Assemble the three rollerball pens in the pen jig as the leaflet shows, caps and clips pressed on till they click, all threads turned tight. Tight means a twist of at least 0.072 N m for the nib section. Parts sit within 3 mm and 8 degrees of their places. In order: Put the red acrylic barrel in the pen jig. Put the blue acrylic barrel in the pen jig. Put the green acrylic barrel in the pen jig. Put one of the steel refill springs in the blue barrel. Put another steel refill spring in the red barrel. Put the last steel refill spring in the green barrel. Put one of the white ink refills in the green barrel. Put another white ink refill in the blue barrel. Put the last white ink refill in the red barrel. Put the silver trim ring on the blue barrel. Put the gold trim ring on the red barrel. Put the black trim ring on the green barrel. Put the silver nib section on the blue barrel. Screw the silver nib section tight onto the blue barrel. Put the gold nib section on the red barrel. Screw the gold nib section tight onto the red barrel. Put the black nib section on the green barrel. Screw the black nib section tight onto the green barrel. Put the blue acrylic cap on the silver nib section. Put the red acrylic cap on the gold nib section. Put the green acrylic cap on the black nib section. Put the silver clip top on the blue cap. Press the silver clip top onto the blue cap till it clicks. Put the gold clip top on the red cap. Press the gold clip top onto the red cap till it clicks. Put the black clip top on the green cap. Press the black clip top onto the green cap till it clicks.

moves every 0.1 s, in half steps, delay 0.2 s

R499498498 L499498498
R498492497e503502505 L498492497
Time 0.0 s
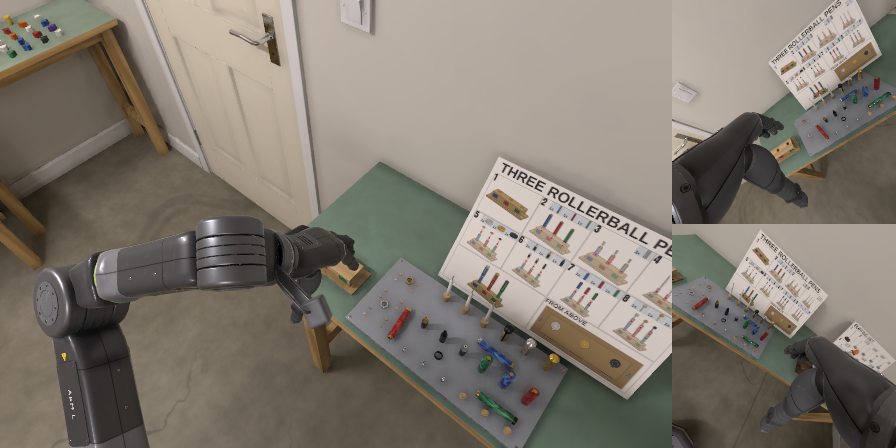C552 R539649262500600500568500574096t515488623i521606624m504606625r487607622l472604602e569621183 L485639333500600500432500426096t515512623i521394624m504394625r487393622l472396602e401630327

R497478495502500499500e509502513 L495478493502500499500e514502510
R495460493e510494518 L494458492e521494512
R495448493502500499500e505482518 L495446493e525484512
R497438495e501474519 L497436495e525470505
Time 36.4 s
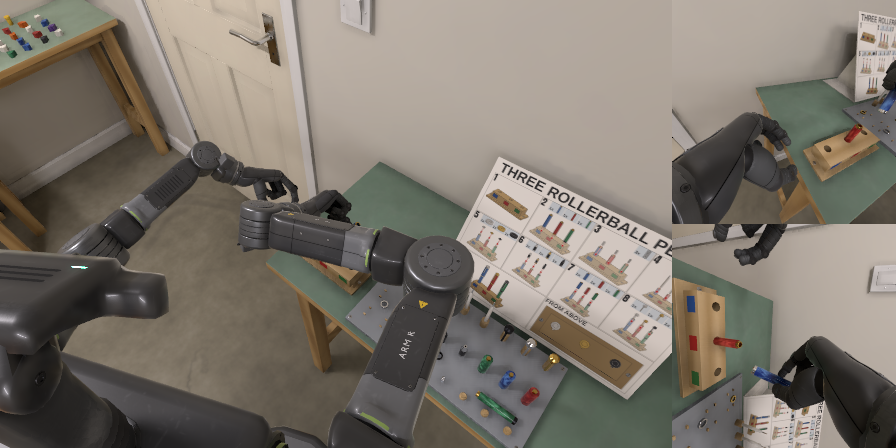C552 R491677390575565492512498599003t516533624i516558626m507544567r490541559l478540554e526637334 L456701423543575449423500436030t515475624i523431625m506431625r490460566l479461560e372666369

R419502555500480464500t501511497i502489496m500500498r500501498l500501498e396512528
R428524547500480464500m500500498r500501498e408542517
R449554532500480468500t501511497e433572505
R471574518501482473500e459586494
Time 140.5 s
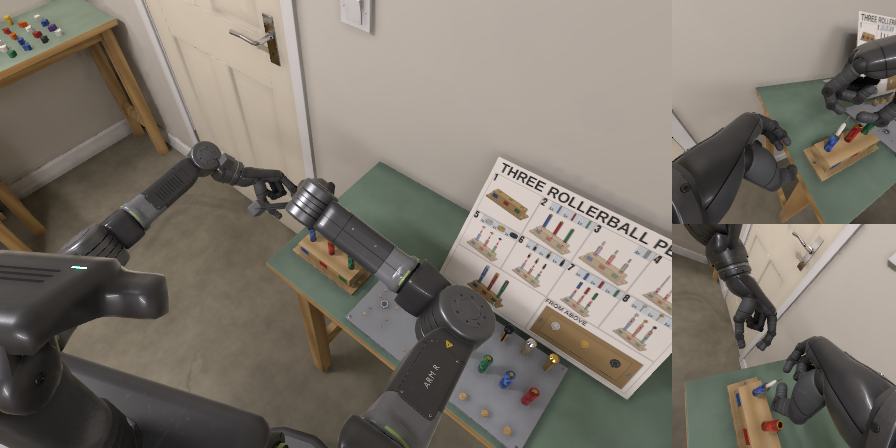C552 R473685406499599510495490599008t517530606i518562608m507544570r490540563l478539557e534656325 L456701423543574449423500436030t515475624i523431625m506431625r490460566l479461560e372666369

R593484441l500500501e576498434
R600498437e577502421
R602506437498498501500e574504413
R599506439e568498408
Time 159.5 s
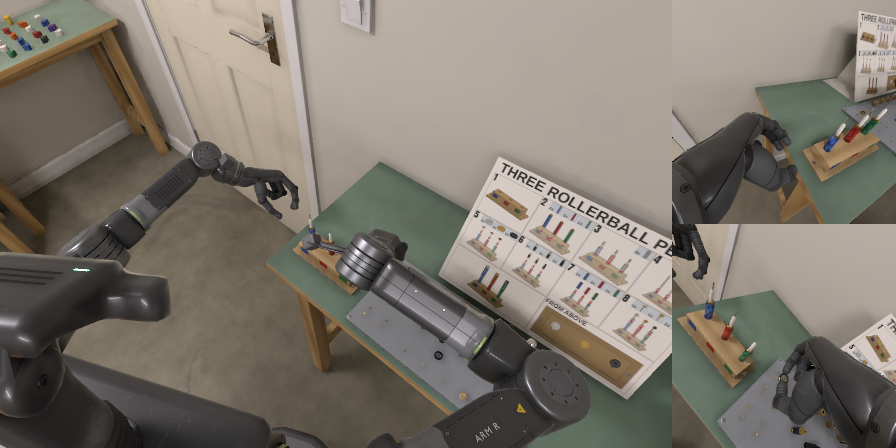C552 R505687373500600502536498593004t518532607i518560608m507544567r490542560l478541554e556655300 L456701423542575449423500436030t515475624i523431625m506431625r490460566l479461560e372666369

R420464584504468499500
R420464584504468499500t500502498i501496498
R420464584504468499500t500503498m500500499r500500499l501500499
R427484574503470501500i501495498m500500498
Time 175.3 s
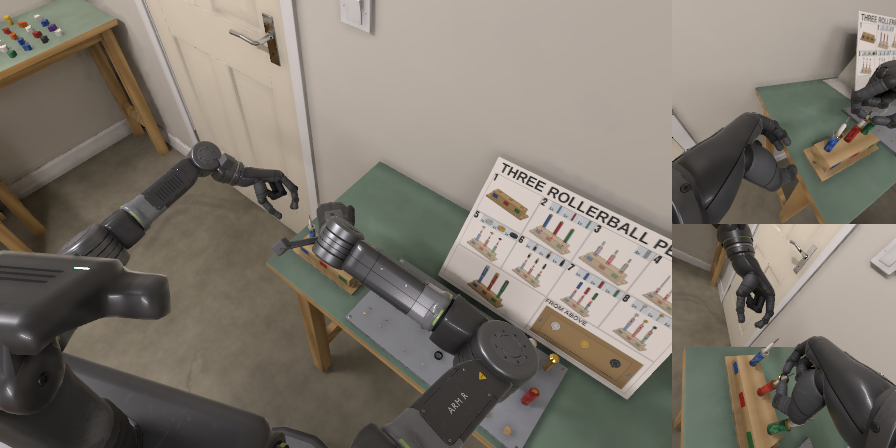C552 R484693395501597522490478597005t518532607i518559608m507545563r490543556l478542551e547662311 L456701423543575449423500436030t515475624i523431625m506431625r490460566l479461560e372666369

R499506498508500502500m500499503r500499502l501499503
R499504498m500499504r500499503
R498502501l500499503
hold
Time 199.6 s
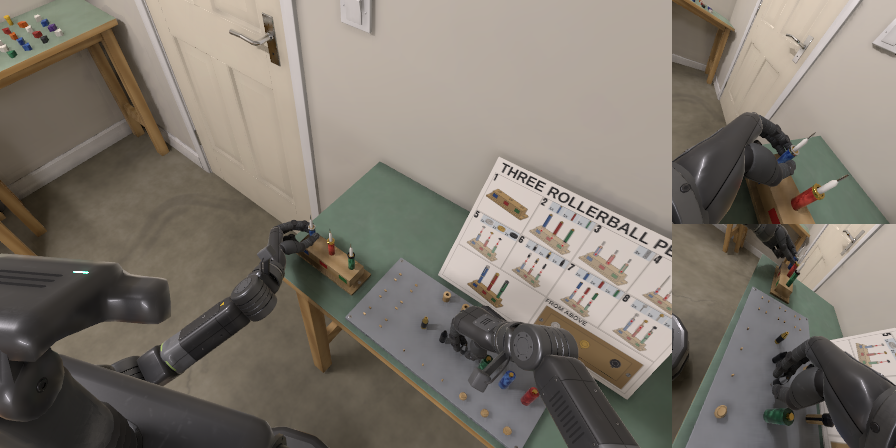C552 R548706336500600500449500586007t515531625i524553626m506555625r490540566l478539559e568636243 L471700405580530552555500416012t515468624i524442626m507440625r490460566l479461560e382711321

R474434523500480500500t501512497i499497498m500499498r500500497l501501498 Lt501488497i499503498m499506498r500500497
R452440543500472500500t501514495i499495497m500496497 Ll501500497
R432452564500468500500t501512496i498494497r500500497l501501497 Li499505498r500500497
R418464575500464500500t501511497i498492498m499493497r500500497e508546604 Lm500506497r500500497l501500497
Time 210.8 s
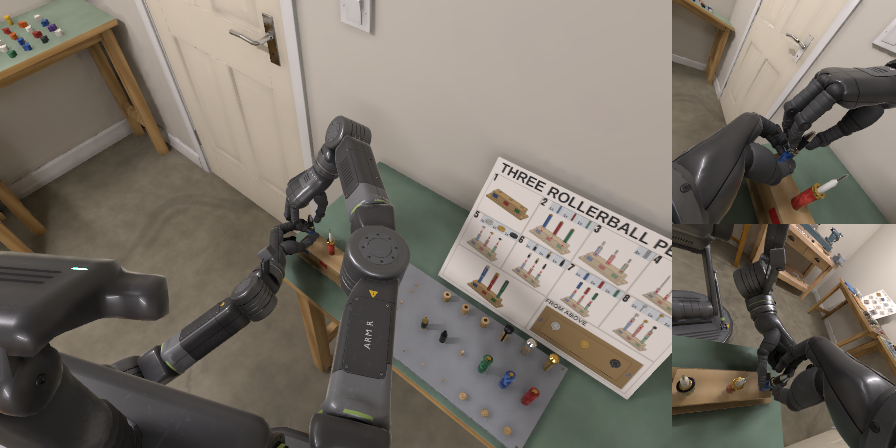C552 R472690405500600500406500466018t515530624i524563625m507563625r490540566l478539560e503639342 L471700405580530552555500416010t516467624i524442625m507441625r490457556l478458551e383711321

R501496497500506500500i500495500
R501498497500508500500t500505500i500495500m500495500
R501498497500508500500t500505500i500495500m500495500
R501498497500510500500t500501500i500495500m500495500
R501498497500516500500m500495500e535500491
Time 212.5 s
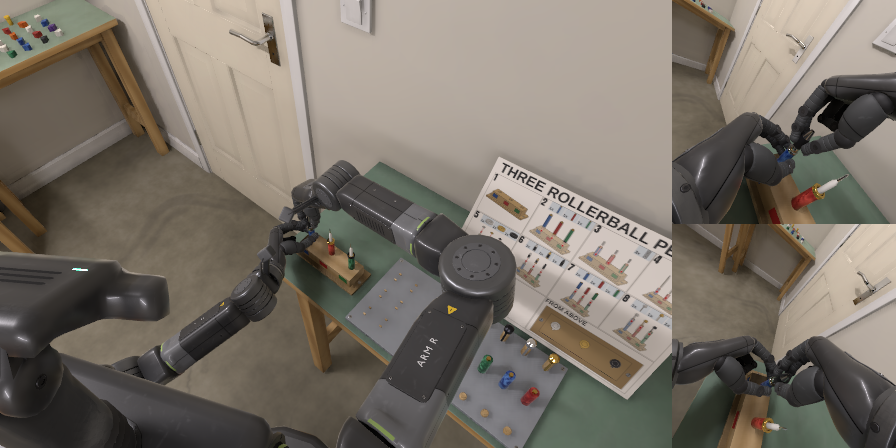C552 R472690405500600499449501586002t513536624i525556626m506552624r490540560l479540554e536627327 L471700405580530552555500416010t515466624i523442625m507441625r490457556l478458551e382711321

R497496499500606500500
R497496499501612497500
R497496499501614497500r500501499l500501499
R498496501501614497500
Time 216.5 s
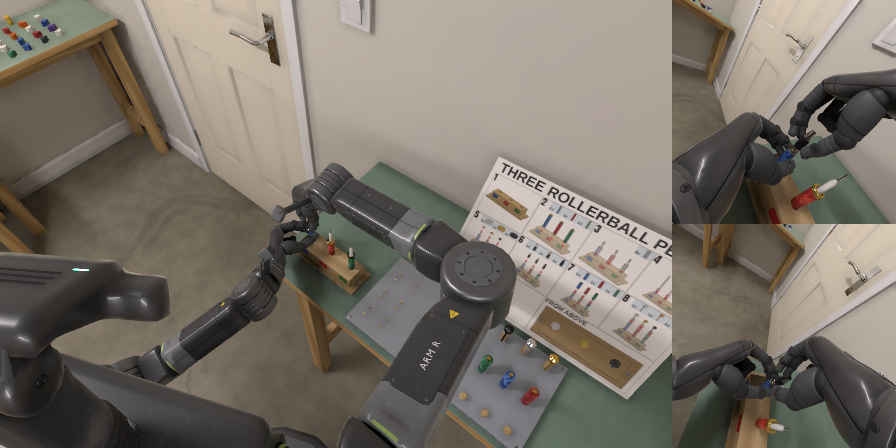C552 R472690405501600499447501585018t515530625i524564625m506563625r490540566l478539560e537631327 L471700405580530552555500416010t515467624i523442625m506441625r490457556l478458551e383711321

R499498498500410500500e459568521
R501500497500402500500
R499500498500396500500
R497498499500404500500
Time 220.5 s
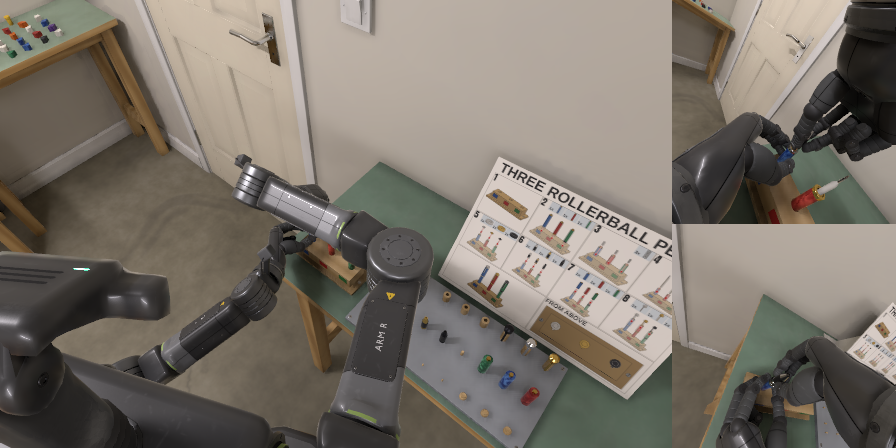C552 R472690405500600501587500548002t514536625i525556626m506552624r490542556l478542551e512638340 L471700405580530552555500416010t515466624i523441625m506440625r490457556l478458551e383711321

R499498496497588499500t506514496m500497499r500501500e397490510
R499496496497574499500
R501496497500562500500
R501498494500542500500 Lt500492498i499507498
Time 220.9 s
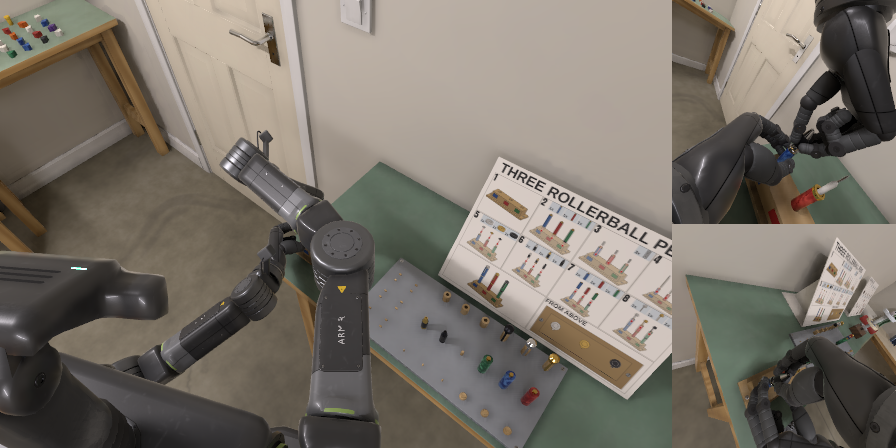C552 R472690405500600500599500485002t514537625i525556626m506553624r490542556l478542551e492638343 L471700405580530552555500416010t515466624i523441625m506440625r490457556l478458551e383711321

hold
hold
hold
hold
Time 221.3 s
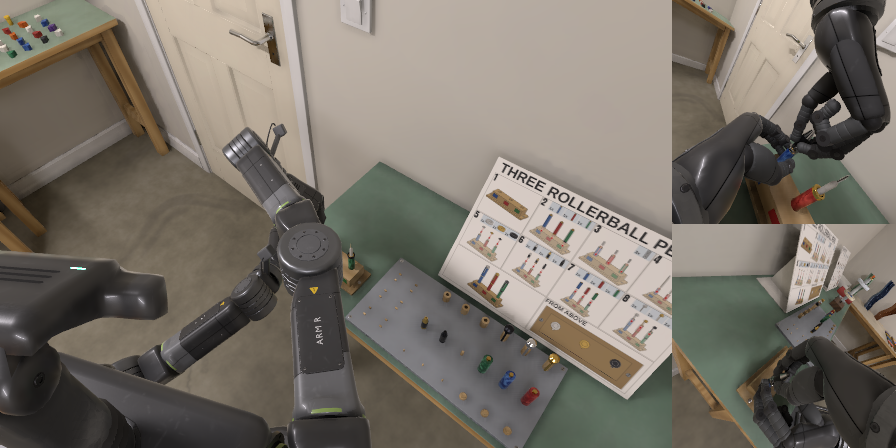C552 R472690405501600501593499463002t514537625i525557626m506553625r490543556l478542551e480638343 L471700405580530552555500416010t515466624i523441626m506441625r490457556l478458551e383711321

R501496497498498501500t503506498i499495498m500498499
R499496496498494501500t500499500i500499500m500499500
R501496494498490501500i500501500m500501500
R502498496498484501500t500499500i500502500m500502500e527492501
R502498496497460502500t501499500i500503500m500503500
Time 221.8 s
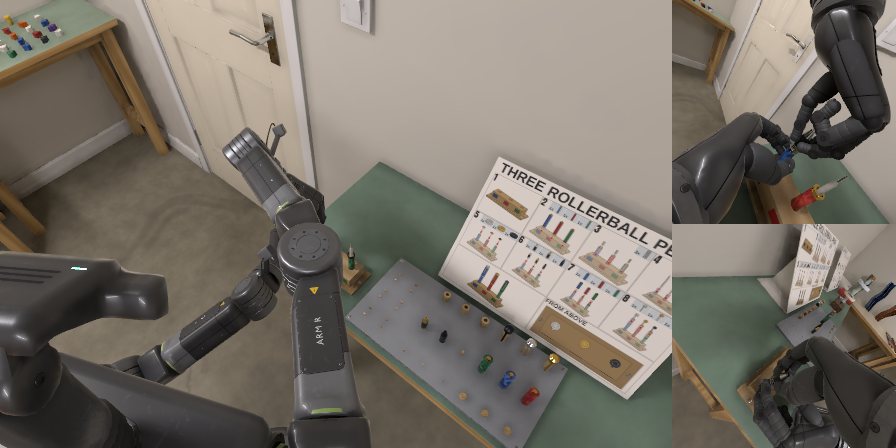C552 R472690406501600501593499464004t514536625i525557626m506553625r490543556l478542551e480638343 L471700405580530552555500416010t515466624i523441626m506440625r490457556l478458551e383711321

R502498496497434502500t501498500i500503500m500503500
R502496496498414501500t501494499i499505499m500509500r500500503l501498502
R502496496498400501500t500496499m500510500r500499504l500499503e606478488
R499498496498392501500t500497500i499502500m500509501r500498507l501498506
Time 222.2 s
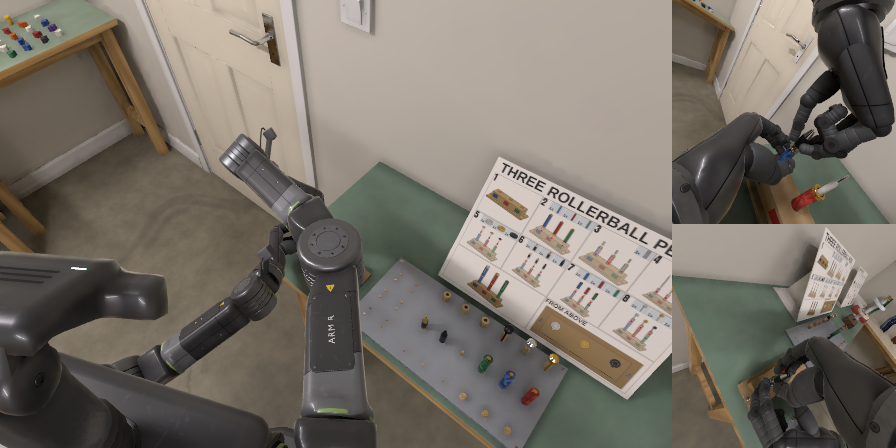C552 R472690406501600500599499487009t514534625i525560626m506556625r490543556l478542551e490636343 L471700405580530552555500416010t515466624i523441626m506441625r490457556l478458551e383711321

R501498494498388501500m500502500l500499503
R499498496498388501500m500499500r500500503e604482468
R501498497498388501500r500500502l501499503
R499498496498388501500r500500502e590488458
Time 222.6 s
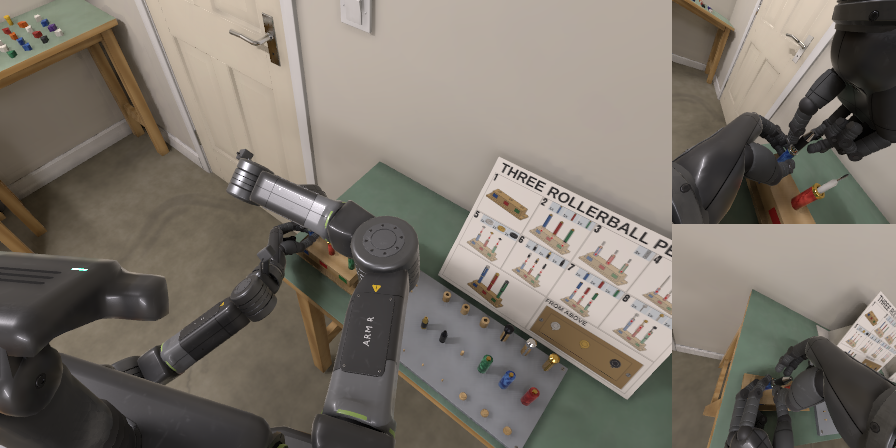C552 R472690405500600500584500554020t515530625i524564626m506566625r490541562l478540556e510633340 L471700405580530552555500416010t515466624i523442625m506441625r490457556l478458551e382711321

R501498497501388502500
R501496497501390502500r500500502
R501500497499396503500l500500501e559506462
R500498500499402503500e540496473
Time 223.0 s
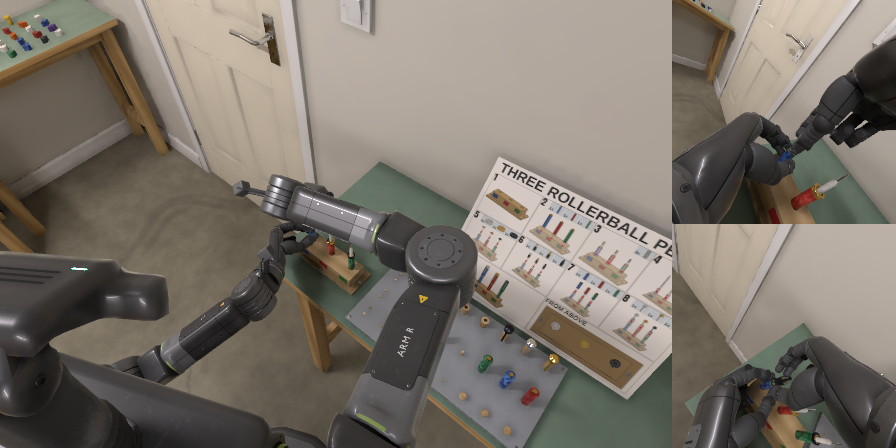C552 R472690405501600500525500597019t515530625i524563626m506564625r490541565l479539559e528630333 L471700405580530552555500416010t515467624i523443625m506441625r490457556l478458551e382710321

R500496500501408502500
R500496500501414502500
R500498500499416503500
R498498501498416501500
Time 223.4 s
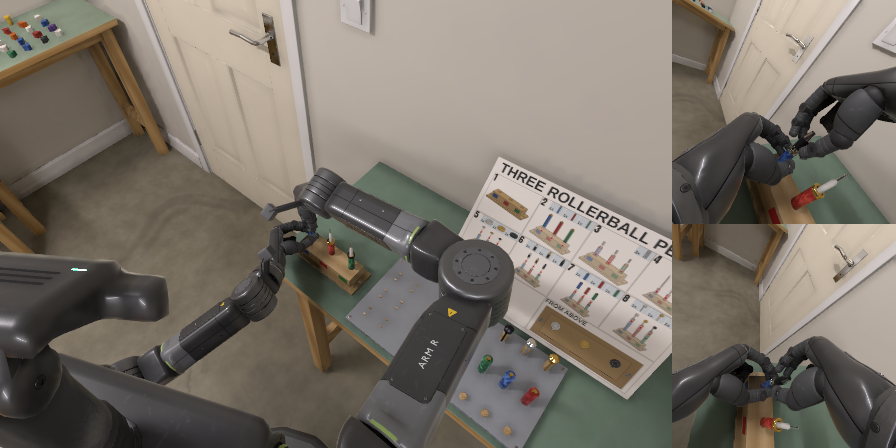C552 R472690405501600500460501592019t515530625i524563626m506564625r490541566l479539560e537630327 L471700405580530552555500416010t515467624i523443625m506441625r490457556l478458551e382710321

R498498501500414500500e468564520
R499498498500406500500
R501500497500400500500
R499498498501402502500
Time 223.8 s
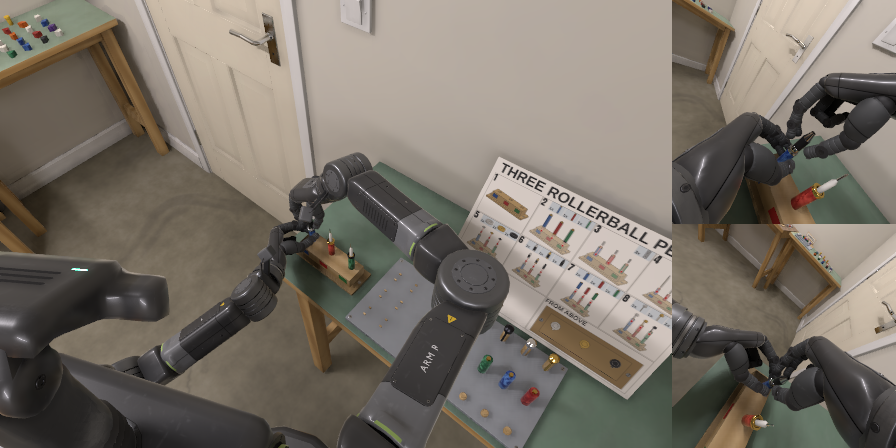C552 R472690405501600500417501556019t515530625i524563626m506564625r490541566l479539560e534639329 L471700405580530552555500416010t515467624i523443625m506441625r490457556l478458551e382711321

R497498499500410500500
R499500498500420500500
R498496497502444499500
R501496497502472499500
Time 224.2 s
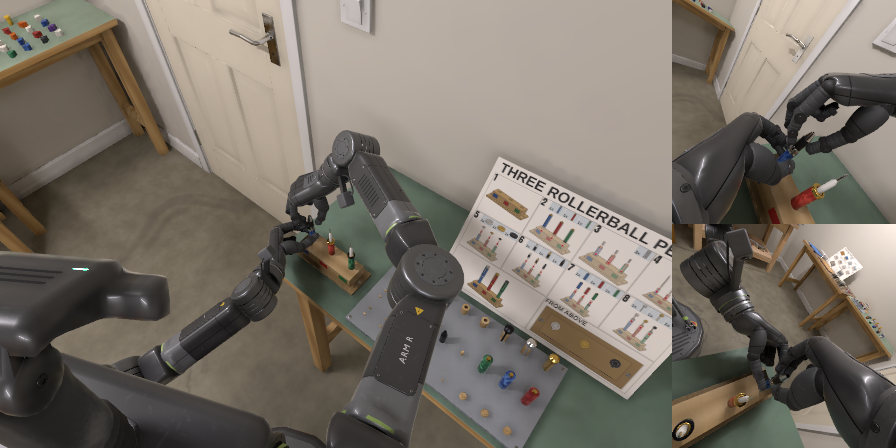C552 R472690405500600500400500497019t515530625i524563626m506564625r490541566l479539560e519643337 L471700405580530552555500416010t515467624i523443625m506441625r490457556l478458551e383711321

hold
R503498498
hold
Lt501491497i499505498
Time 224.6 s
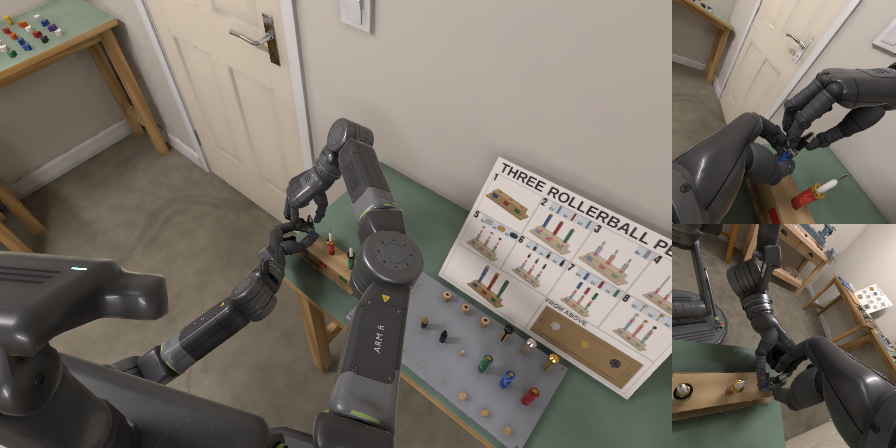C552 R472690405499600500404499472019t515530625i524563626m506564625r490541566l479539560e508641341 L471700405580530552555500416010t515467624i523443625m506441625r490457556l478458551e383711321

Rt500505500i500495500m500497501
R499498498499504498500t500506500i500493500m500496501
R501498497500506500500t500506499i500493499m500495500
R501498497500508500500t500506499i500493499m500494499
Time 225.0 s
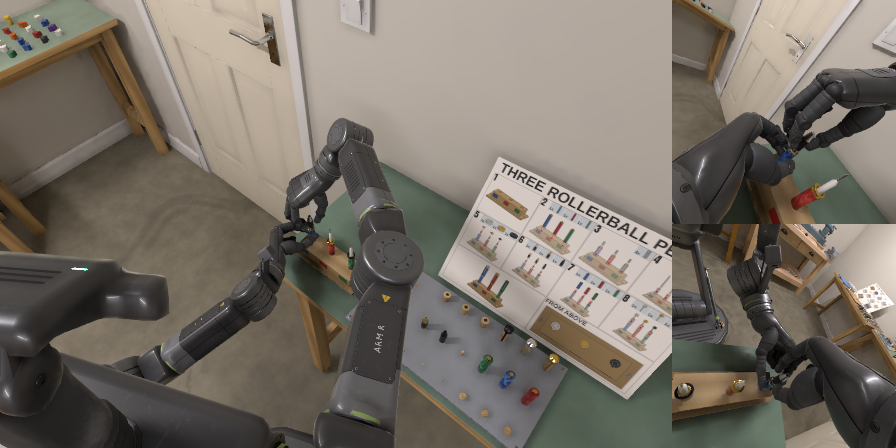C552 R472690405500600500404500472015t515532625i524561626m506563626r490541566l479539560e508641341 L471700405580530552555500416010t515467624i523443625m506441625r490457556l478458551e382711321

R501498497500508500500t500501500i499498500m500494500
R499496498500510500500m500495500
R499498498500522500500i499499499m500495500
R502498499502552499500t501505499i499496499m500499499e577510471
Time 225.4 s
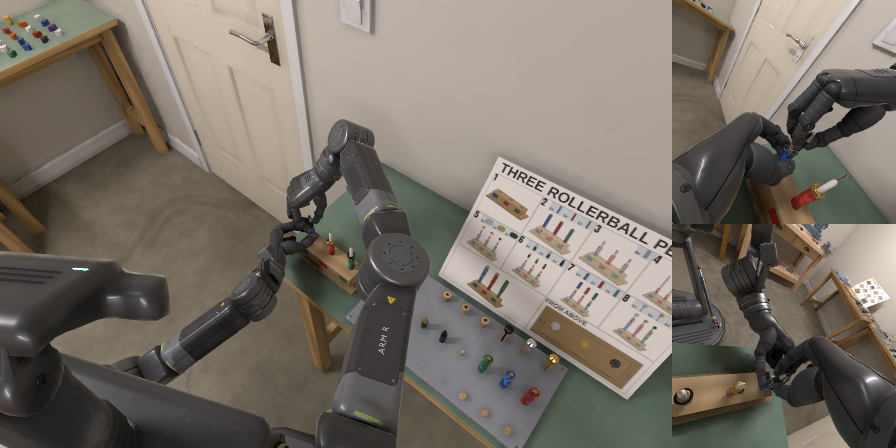C552 R472690405500600500403500477007t514534625i524557626m506556625r490541566l479539560e510642340 L471700405580530552555500416010t515467624i523443625m506441625r490457556l478458551e382711321

R502498499502580499500t501509497i499494498m500498498r500500498l500500499
R502498496501594502500t502513496i499492498m500497498r500500497l501500497
R499498496501598502500t502513496i498491497
R498496497501596502500t503512496r500500497l501501497e566474462
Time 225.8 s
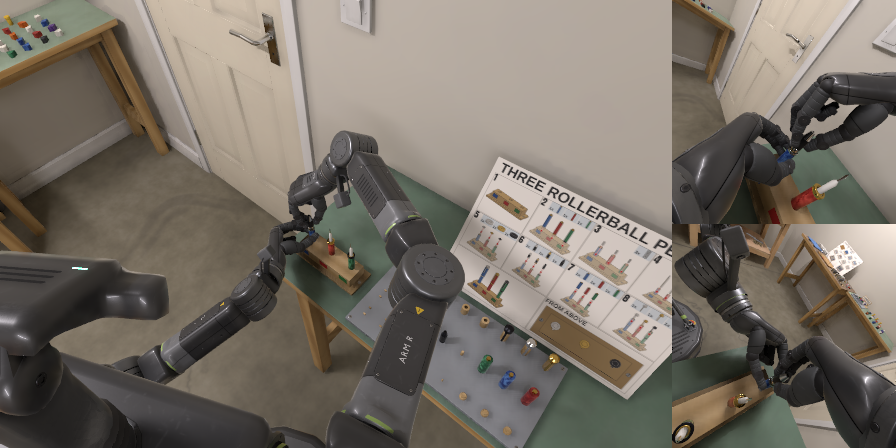C552 R472690405501600500401501514004t513536624i524557626m506553624r490541565l479539559e522643335 L471700405580530552555500416010t515467624i523443625m506441625r490457556l478458551e382711321

R498496497501592502500i498492497m499497498r500500497l501500497
R499496498501588502500t505512496
R499496498501586502500r500500497l500500498e511478495
R497496499500588500500
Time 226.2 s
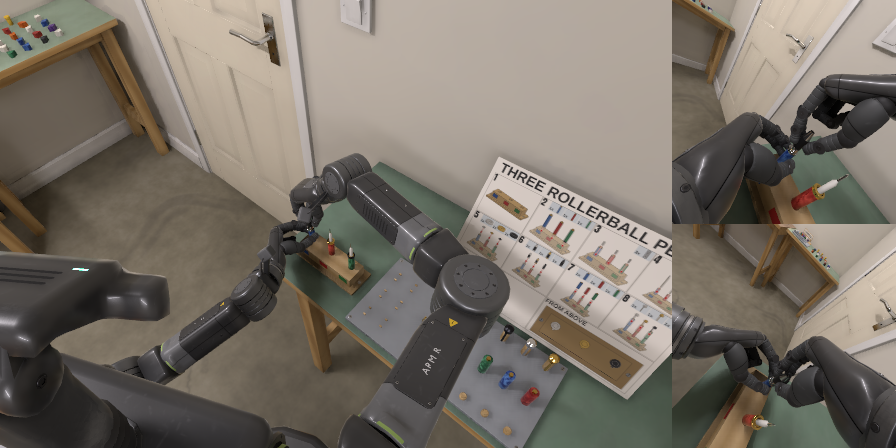C552 R472690405501600500428501569002t512536624i524556626m506552624r490541562l479539555e536640328 L471700405580530552555500416010t515467624i523443625m506441625r490457556l478458551e382711321

R497496499500592500500m500499500r500501497l500501498
R497496499500600500500
R497496499500610500500
R497496499500620500500t506511497r500501498l500501499e427496545
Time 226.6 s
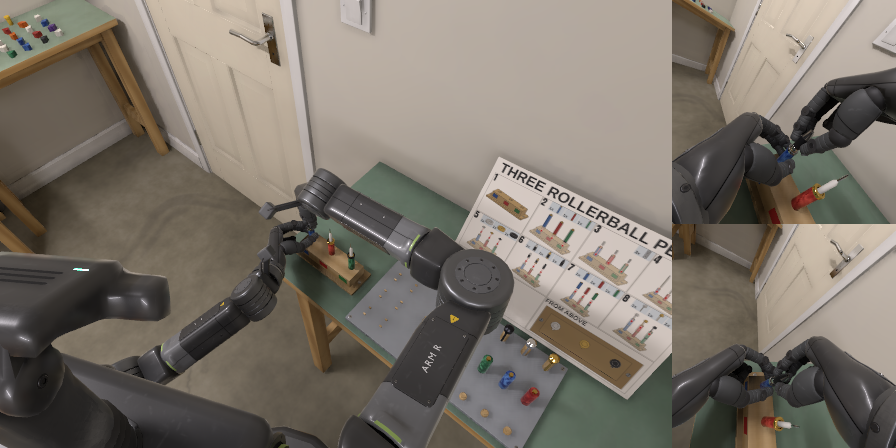C552 R472690405500600499478501598002t512537624i525556626m506552624r490541559l479540553e537636327 L471700405580530552555500416010t515466624i523442625m506441625r490457556l478458551e382711321

R497496499501624497500
R498496501501624497500
R499498498499624498500e388508545
R499496498499624498500t507512496i498492497r499501499l500501499
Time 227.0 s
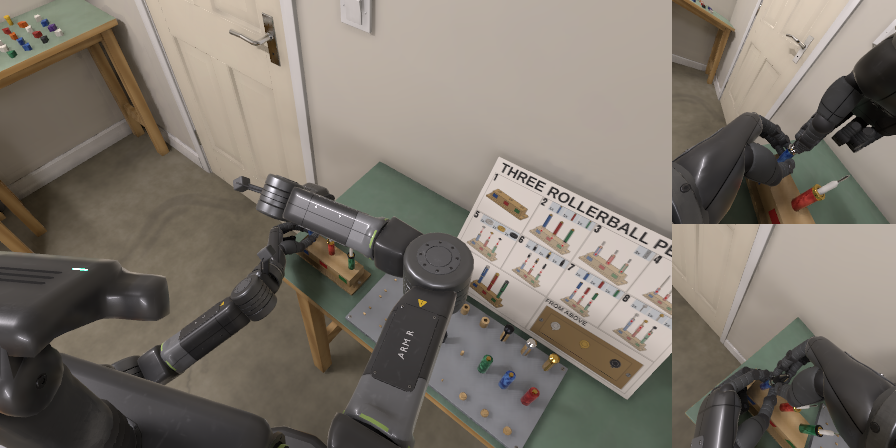C552 R472690405499600500553500585002t512536624i525556626m506552624r490542557l479541552e525635335 L471700405580530552555500416010t515466624i523442625m506441625r490457556l478458551e382711321

R501496497499624498500
R499498496497616499500e379512522
R499498496497600499500
R499496496497586499500e391492507
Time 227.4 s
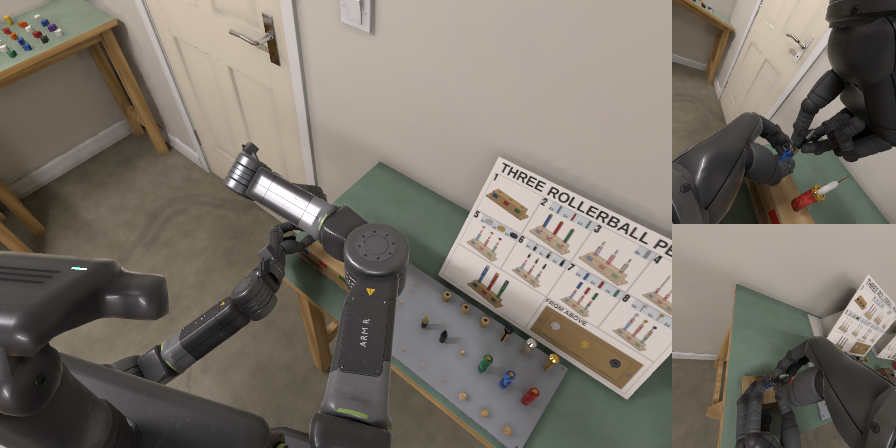C552 R472690406500600501598500520002t513536624i525556626m506552624r490543556l478542551e504638342 L471700405580530552555500416010t516466624i523441626m506441625r490457556l478458551e383711321

R501498494497566499500i497491497
R501496494500536500500
hold
R501496494498502501500
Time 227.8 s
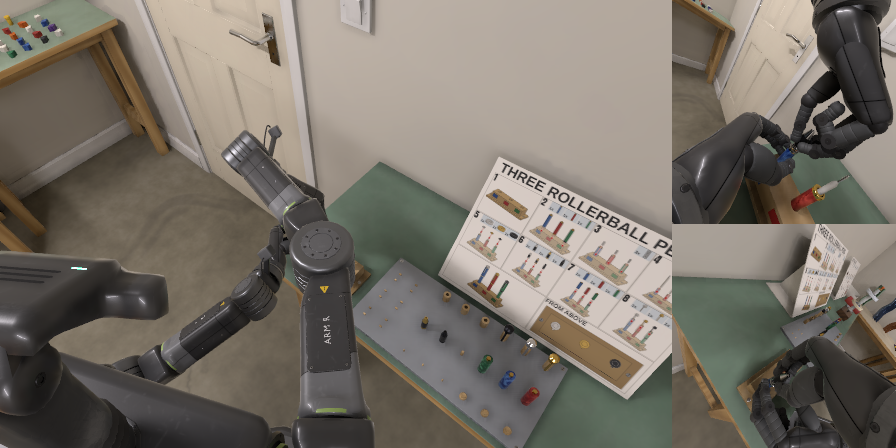C552 R472690406501600500595500469002t513537624i525556626m506552624r490543556l478542551e484638343 L471700405580530552555500416010t516466624i523441626m506441625r490457556l478458551e383711321

hold
hold
R499498496498498501500t505509498i498492497m500499500
R501498497498494501500t502503499i499497499m500499500
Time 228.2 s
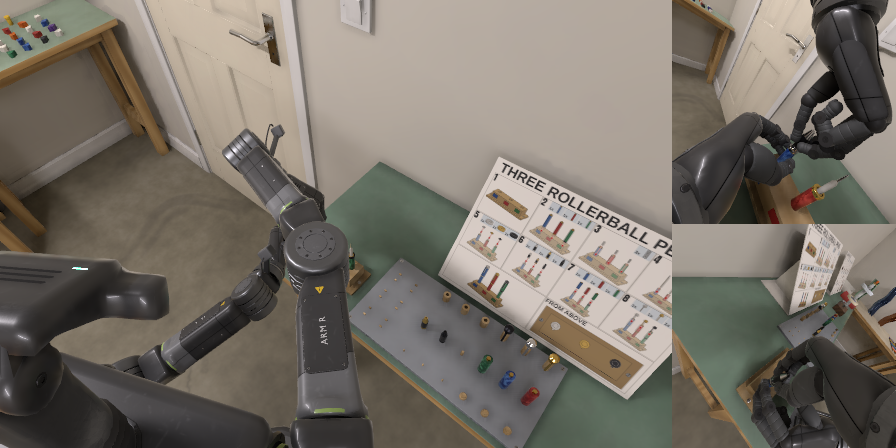C552 R472690405501600500594499467002t514537624i524557626m506552624r490543556l478542551e482638343 L471700405580530552555500416010t516466624i523441625m506441625r490457556l478458551e383711321

R502498496498490501500t500499500i500501500m500501500
R501496494498484501500t500499500i500502500m500502500
R502498496499460503500t500499500i500502500m500503500e557490502 Lt499493498i499507498
R501498497498434501500t500498500i500502500m500503500
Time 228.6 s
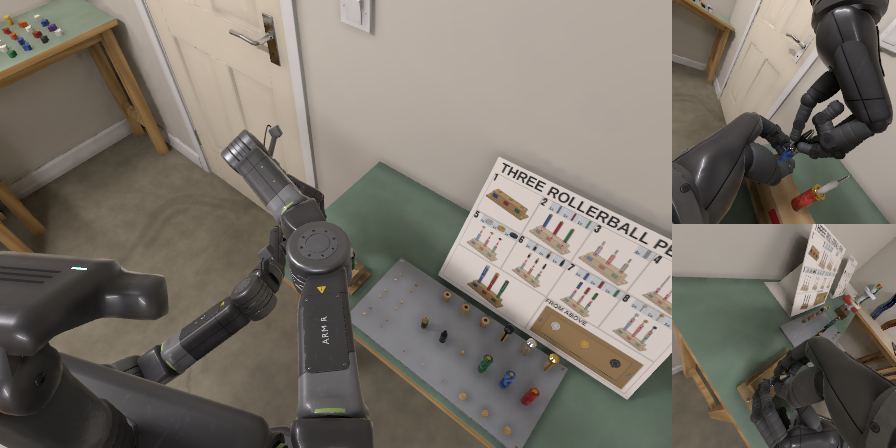C552 R472690405501600500596499472005t513535624i524558626m506552624r490543556l478542551e483638343 L471700405580530552555500416010t516466624i523441625m506441625r490457556l478458551e383711321

R502498496498412501500t501495499i499506499m500508500r500499501l500499501
R502496496498398501500t501495500m501510501r500499502
R502498496498392501500t501497500i500503499m501511501r500498506l501498505e606476478
R501498494498390501500m501505501r500499504l501499504
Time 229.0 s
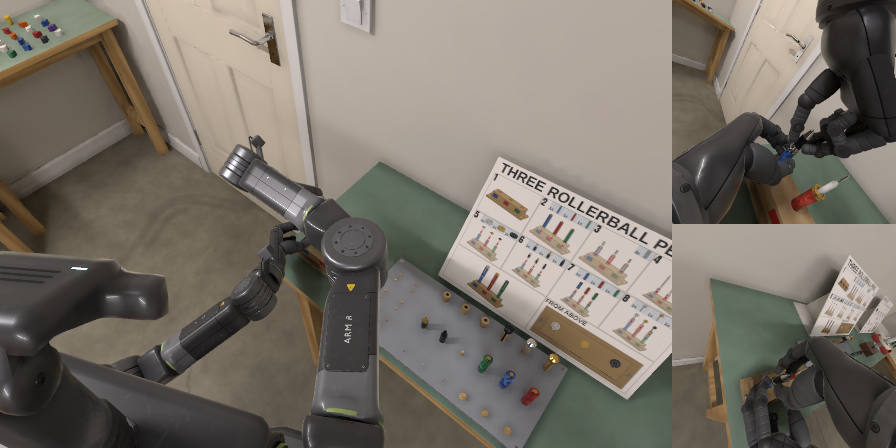C552 R472690406501600501599499516013t514532624i524562626m505558624r490542556l478541551e497636343 L471700405580530552555500416010t515466624i523442625m506441625r490457556l478458551e383711321

R499498496498388501500t501500500i500499500m500500501r501498504l501498504
R499498496498388501500m500498500r501498503l500499504e598490462
R501498497500390500500r500499503l500500504
R502498496500390500500 Lt501491497i499504498
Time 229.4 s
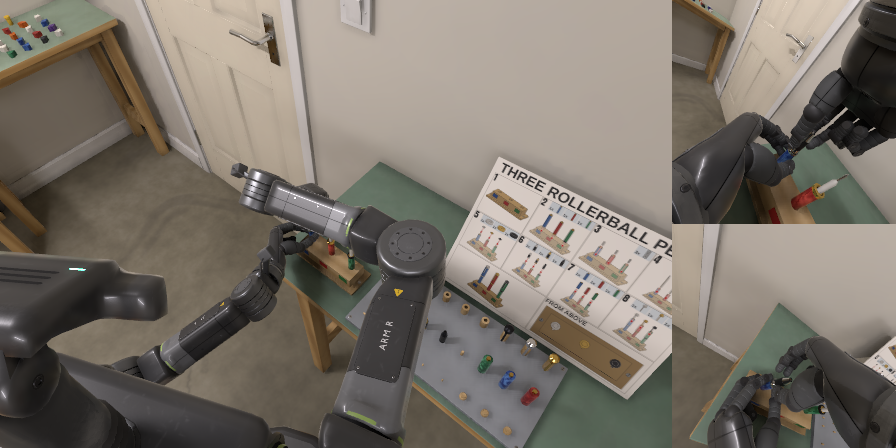C552 R472690405500600500562500579019t515530624i524564625m506565626r490540562l479539556e517632338 L471700405580530552555500416010t515467624i523443625m506441625r490457556l478458551e382710321

R502496499499392503500r500500502e570504457
R502498499499398503500r500500502
R500496500499404503500r500501501e533496477
R500500500501410502500r500501501
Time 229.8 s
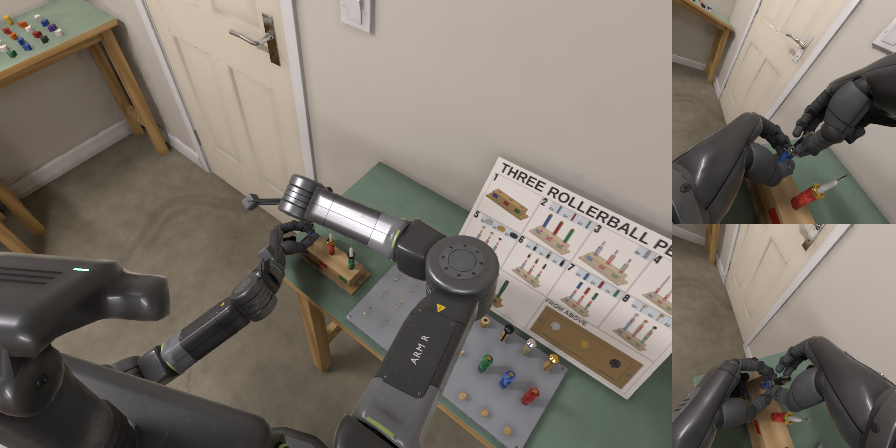C552 R472690405501600499494501600018t515530624i524563625m506564625r490539565l478539559e532632330 L471700405580530552555500416010t515467624i523443625m506441625r490457556l478458551e382711321

R501496502501416502500
R500498500499418503500
R500496500498416501500
R499498498500414500500e465562519
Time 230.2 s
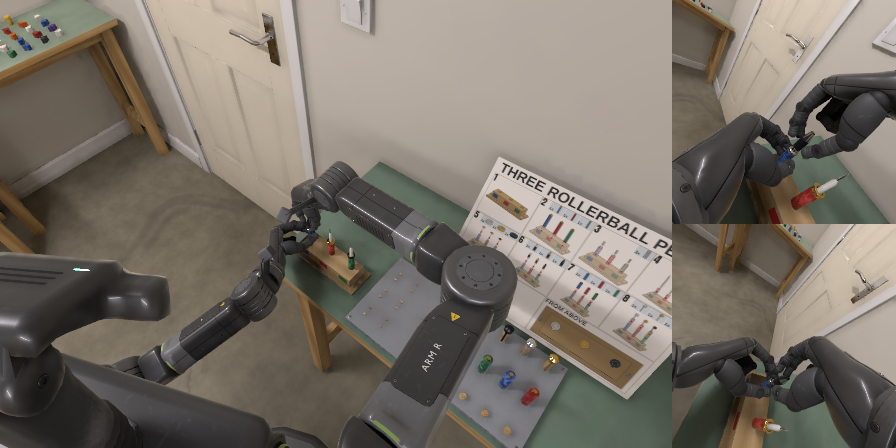C552 R472690405501600500440500580018t515530624i524563625m506564625r490540566l478540559e537633327 L471700405580530552555500416010t515467624i523443625m506441625r490457556l478458551e383711321

R500498500500406500500
R499502498500398500500
R499498498501400502500
R498498497500412500500
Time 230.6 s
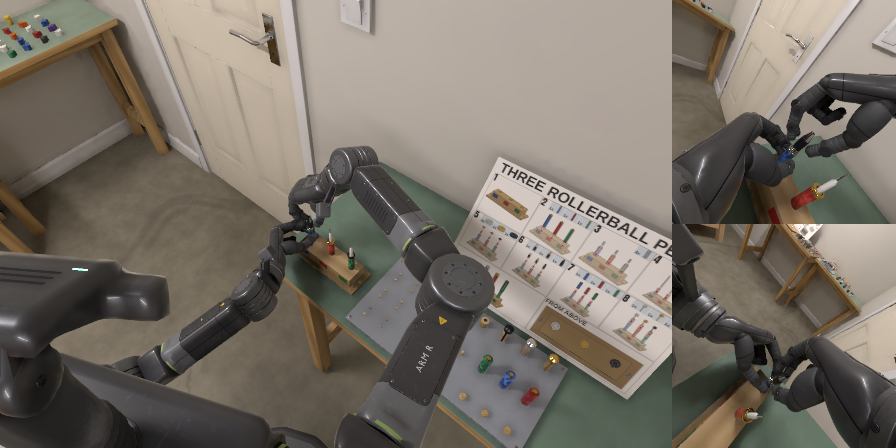C552 R472690405501600499405501532018t515530624i524563625m506564625r490540566l478540559e531643330 L471700405580530552555500416010t515467624i523443625m506441625r490457556l478458551e382711321

R499498498500426500500
R498498497502450499500
hold
hold
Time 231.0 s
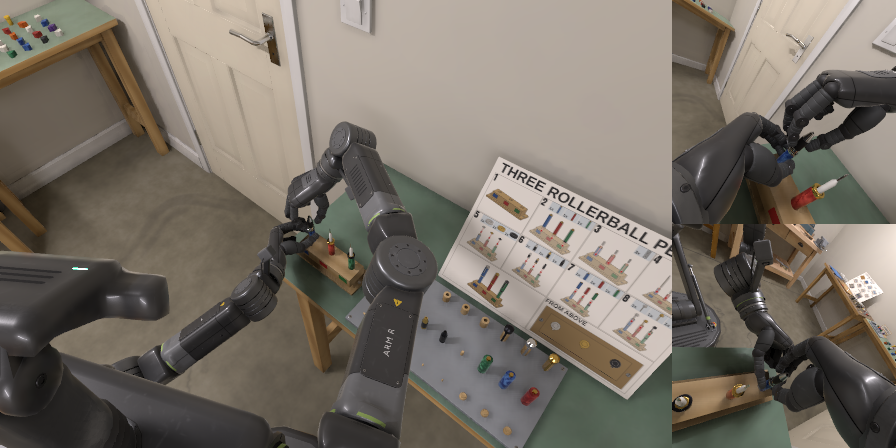C552 R472690405499600499403499477018t515530624i524563625m506564625r490540566l478540559e512643339 L471700405580530552555500416010t515467624i523443625m506441625r490457556l478458551e383711321

R503496498499500498500
hold
hold
hold
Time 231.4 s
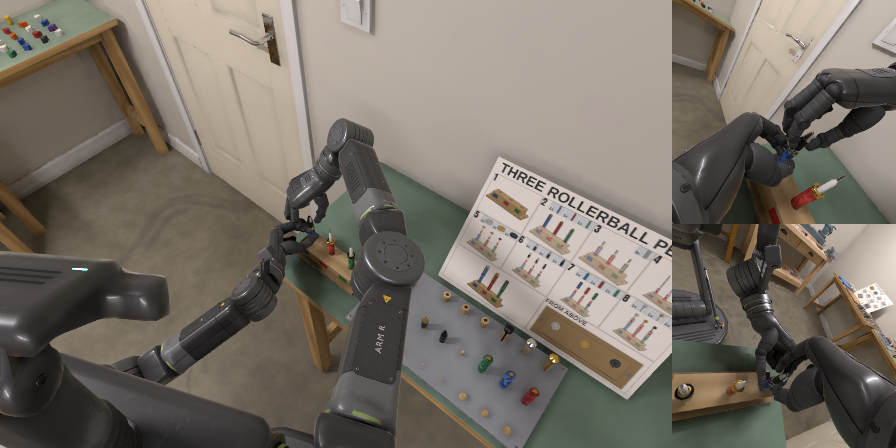C552 R472690405500600500404500472018t515530624i524563625m506564625r490540566l478540559e508641341 L471700405580530552555500416010t515467624i523443625m506441625r490457556l478458551e383711321

R501498497502504499500t500504500i500495500m500495500
R501498497502506499500
R501498497500508500500i500495500m500495500
R499498498500508500500t500504500i500494500m500495500
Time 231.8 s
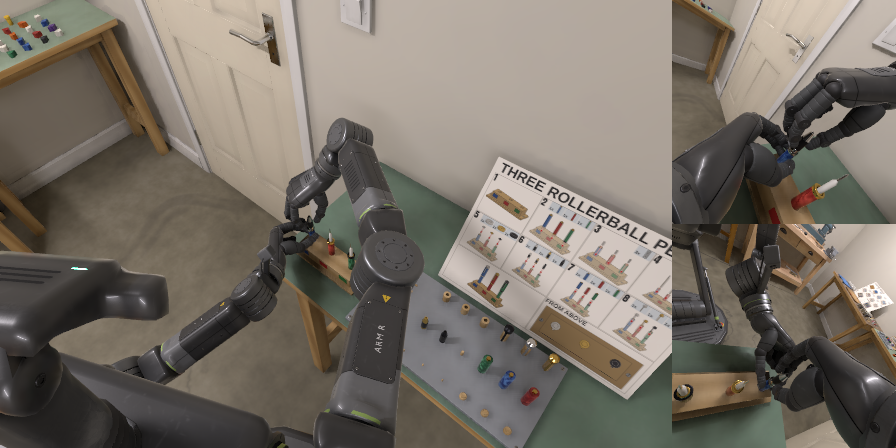C552 R472690405500600500404500473014t515532624i524561626m506561625r490540566l478540559e508641341 L471700405580530552555500416010t515467624i523443625m506441625r490457556l478458551e382711321

R499498498500510500500i500494500m500495500
R501498497500518500500t500499500i500500499m500495500
R502498499500546500500m500495500e566510476
R502500499500574500500t501504499i499495499m500500499
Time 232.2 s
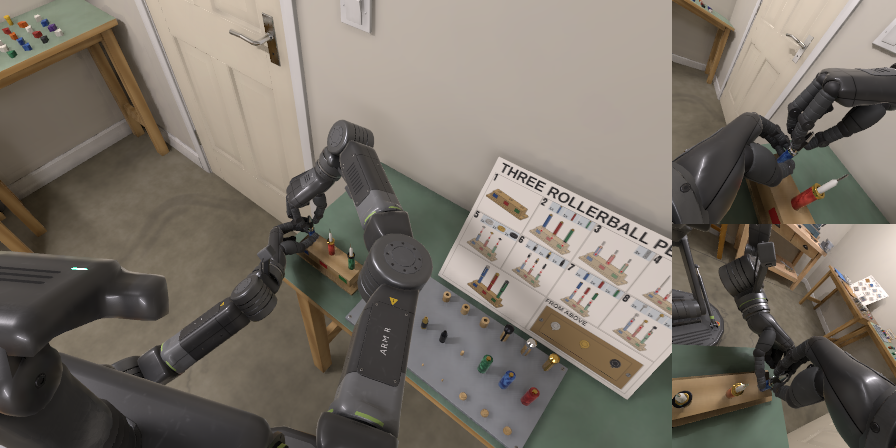C552 R472690405500600500402500479007t515534625i524557626m506555625r490540566l478540559e511642340 L471700405580530552555500416010t515467624i523443625m506441625r490457556l478458551e382711321

R502498496500594500500t501509498i499492499m500499498r500500498l501500499
R499498496501598502500t501513497i498490498m499498498r500500497l501500497e591496449
R499498496503598501500
R499498498503594501500t504512497i498491497m500497499r500500497
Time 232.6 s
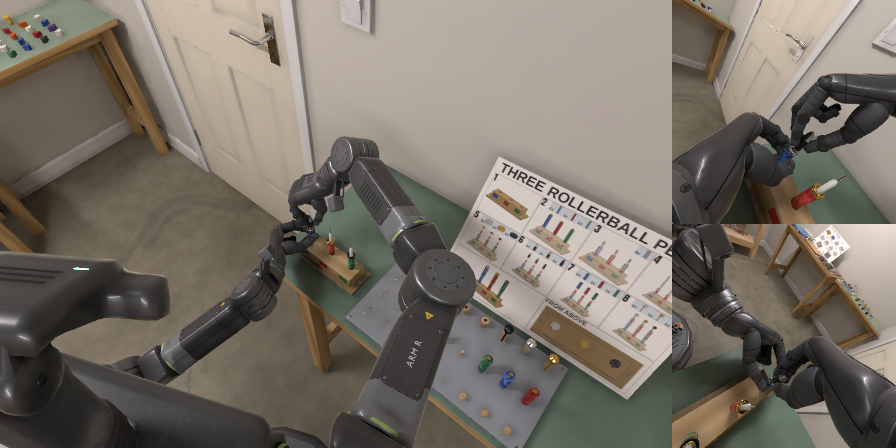C552 R472690405501600499404501527004t514535624i525556626m506553624r490540565l479540559e526644333 L471700405580530552555500416010t515467624i523443625m506441625r490457556l478458551e382711321

R499498498501590502500r500500497l500500498
R497498499501588502500l500500498e515476490
R497498499501590502500t506511496r500500497l500501498
R497498499500590500500
